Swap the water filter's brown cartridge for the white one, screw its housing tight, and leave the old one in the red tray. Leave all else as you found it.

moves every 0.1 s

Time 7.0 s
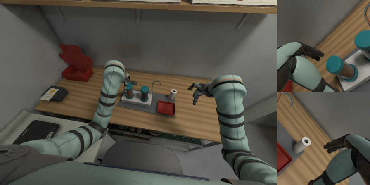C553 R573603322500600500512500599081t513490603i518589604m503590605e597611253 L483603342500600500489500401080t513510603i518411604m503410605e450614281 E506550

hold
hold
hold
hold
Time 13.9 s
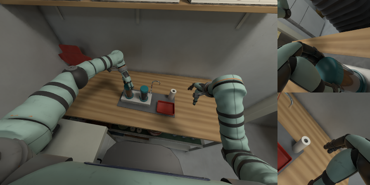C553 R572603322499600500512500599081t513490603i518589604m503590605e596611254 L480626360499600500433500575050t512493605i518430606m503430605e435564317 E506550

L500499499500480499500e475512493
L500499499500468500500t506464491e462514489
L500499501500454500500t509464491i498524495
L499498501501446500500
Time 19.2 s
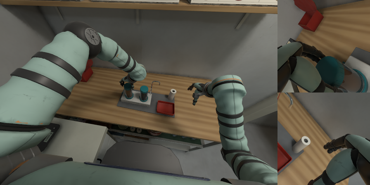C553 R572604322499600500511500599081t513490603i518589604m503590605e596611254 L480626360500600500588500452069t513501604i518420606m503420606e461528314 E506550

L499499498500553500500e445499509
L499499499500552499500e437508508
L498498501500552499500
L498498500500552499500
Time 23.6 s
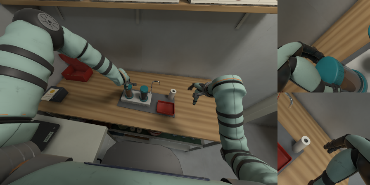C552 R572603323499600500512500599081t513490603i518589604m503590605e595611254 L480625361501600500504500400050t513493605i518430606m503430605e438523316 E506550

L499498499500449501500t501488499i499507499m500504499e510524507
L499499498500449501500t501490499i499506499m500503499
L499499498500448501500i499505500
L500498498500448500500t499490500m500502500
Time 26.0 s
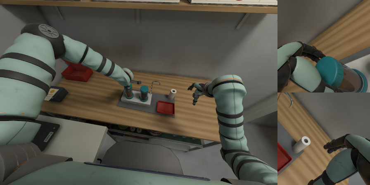C553 R573603322499600500511500599081t513490603i518589604m503590605e596611254 L481625360499600500506500400068t513501604i518421605m503420605e434530317 E506550

L498499499500552499500i499500500
L498499499500552499500
L498499499500552499500e492491496
L499499500500552499500
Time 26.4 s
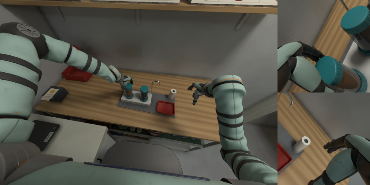C552 R573603323499600500512500599081t513490603i518589604m503590605e596612254 L481625360499600500433500426068t513501604i517421605m503420605e423529315 E506550

L499499501500552499500
L500498501500552499500e524503506
L500497500500552500500e512518507
L498499499499551501500e507531507
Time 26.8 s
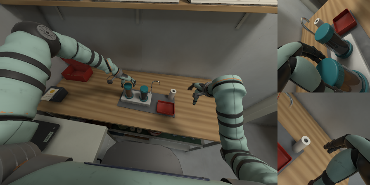C553 R572603322499600500512500599081t513490603i518589604m503590605e595611254 L481625360501600501400501496068t513501604i517421605m503420605e430529316 E506550

L497499500499551501500e507541508
L497499500500551501500
L497499500500551501500e535541506
L500499499499547501500
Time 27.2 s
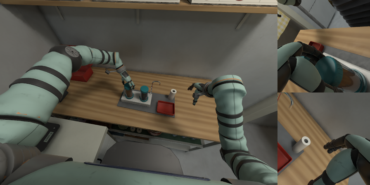C553 R573603322500600500512500599081t513490603i518589604m503590605e596612254 L480625360500600500426500568068t513501604i517421605m503420605e438545319 E506550

L501499499499527500500
L502499499500509500500
hold
hold
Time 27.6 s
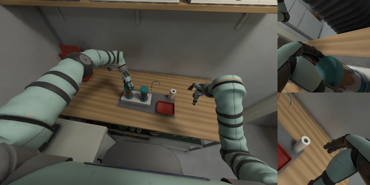C553 R572603322499600500512500599081t513490603i518589604m503590605e595612254 L480625360500600500438500579068t513501604i517421605m503420605e445551319 E506550

hold
L499498498500499500500t500499500
L500498498500498500500t500495500i500505500m501505500
L500498499500497500500
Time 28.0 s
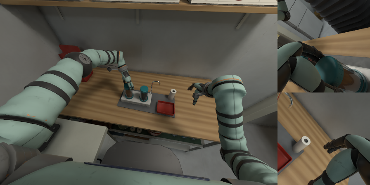C553 R572603322499600500512500599081t513490603i518589604m503590605e595612254 L480625360500600500437500577064t513499605i517423605m503422605e445551319 E506550

Lt500495500
Lt500495500i500504500m500505500
Lt500495500i500505500m500505500
L499499498500499500500i500502500m500501500
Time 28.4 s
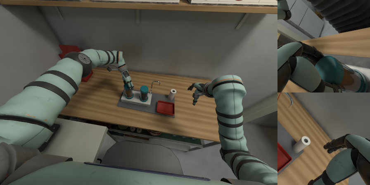C552 R572603322499600500512500599081t513490603i518589604m503590605e595612254 L480625360500600500436500577054t513494604i517427605m504428605e445551319 E506550

L499499498500496500500t500486499i500509500m500503499
L499498498501490500500t501473496i500517499m500508499
L499498498501473500500t503466493i500522497m500511498
L499498498500457499500t503471495i499519498m500509499
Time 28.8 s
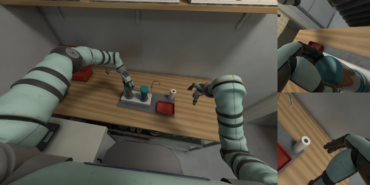C553 R572604322499600500512500599081t513490603i518589604m503590605e595612254 L480625360499600500416499554050t512491605i518429605m504429605e438546319 E506550

L499498498500450499500t503474495
L500498498500448499500t503479497i499515498m500507499
L500498499500448499500t503485498i500511499m500505499
L500498499500448499500t503489499i500508499m500504499
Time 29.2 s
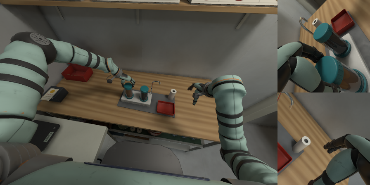C552 R573603323499600500512500599081t513490603i518589604m503590605e596612254 L480625360500600500402500479051t512492605i518428605m504429605e424534316 E506550

L500498499500448499500t503491500i500506500m500503500
L501498498500448500500t502493500i499505500m500502500
L501498498500448500500
L500497499501449500500t502488500i499507500m500503500e532484500
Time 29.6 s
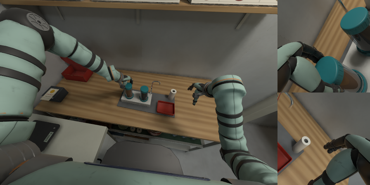C553 R573603322500600500512500599081t513490603i518589604m503590605e595612254 L481625360501600499438500422052t512493605i517428605m503429605e432522315 E506550

L499497500501449501500t503483498i500511499m500505499e522498502
L499498499500448501500t503478497i500513499m500506499e513509504
L499498499500448501500t503477496i500514498m500506499e509521507
L500498499500448501500t502479497i499513498e511527508
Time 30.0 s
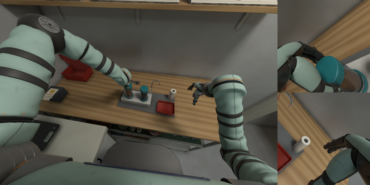C552 R572603323499600500512500599081t513490603i518589604m503590605e595611254 L480625361501600500511500401050t513492605i518429605m503430605e437525316 E506550

L500498499500448501500t502483498i499511499m500504499
L500498499500448500500t501486499i499509500m500503500
L500498499500449500500t500489499i500506500m500501500
L500498499500449501500t500491500i500505500
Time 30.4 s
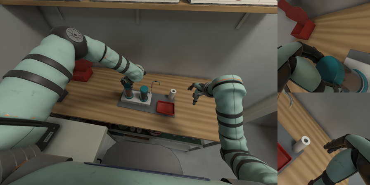C552 R572603322499600500512500599081t513490603i518589604m503590605e595612254 L480625360500600500584500446051t514493604i518429605m503429605e449531317 E506550

L498499498500448501500t500492500e548511494
L498499498500451501500t501490500i499506500e556507487
L501498500501470500500t501485499i499507500m500502500e538505488
L501498500t501480498i499509499m500504499
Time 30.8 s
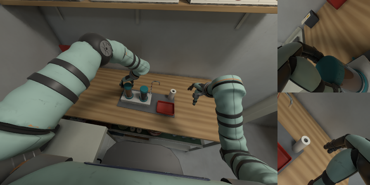C552 R572604322499600500512500599081t513490603i518589604m503590605e594612254 L480625360500600500600500499051t513492605i518428606m503429605e468534314 E506550

L499498499500499500500t502480498i499513499m500507499
hold
Lt501486498i499509499m500505499
L499498499500499500500t500495500i500503500m500501500
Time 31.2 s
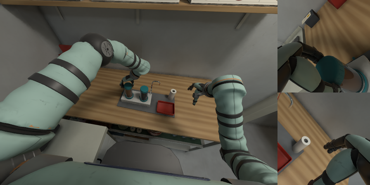C553 R572603322499600500512500599081t513490603i518589604m503590605e595612254 L480625360500600500600500499051t513493605i517429605m503430605e469534313 E506550

L499498499500498500500t500501500i500499500m500499500
L499498499500502500500t500501500i500498500m500498500
L499499499500511500500t500502500i500498500m500498500e494496501
L498499499500528500500t500502500i500498500m500497500e483488504
